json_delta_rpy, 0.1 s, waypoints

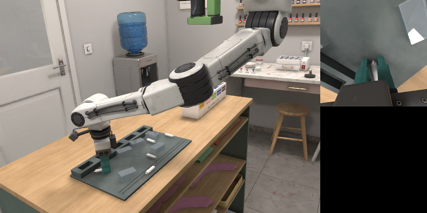R 600 496 21, 0 0 -100, -92 40 0, 18. Base. Camera -157 830 531, 74 -58 -35, -63 -77 -6

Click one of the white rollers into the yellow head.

{"arm": {"position": {"x": 1.1, "y": 4.4, "z": 35.7}, "rotation": {"roll": 0.1, "pitch": 0.0, "yaw": 0.6}, "grip": 0.22}, "base": {"forward": -0.2, "left": 0.1, "turn_left": 0.0}}
